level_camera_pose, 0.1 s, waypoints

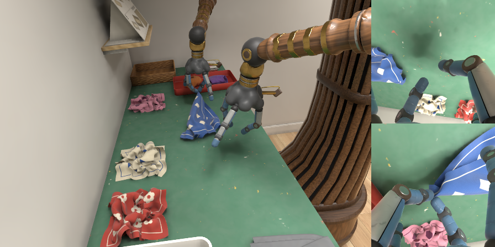R 6 545 1204, -8 100 -1, -83 -7 -56, 0, tips 0 -12 175, 116 0 177, 0 7 173, -116 0 177. L 136 496 750, -16 98 13, 75 21 -63, 35, tips 0 27 179, 146 0 157, 0 -27 179, -146 0 158. Base. Camera 644, -5 52 85, 99 10 0
R502636551492600499417493444000t500500500i500500500m500500500r500500500 L534624438484598513575521437035t500500500i500500500m500500500r500500500 B500500500

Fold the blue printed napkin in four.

R502640557493600499427494432000t500512492m500484489r499500500 L533626444484598514575521437035r499500499
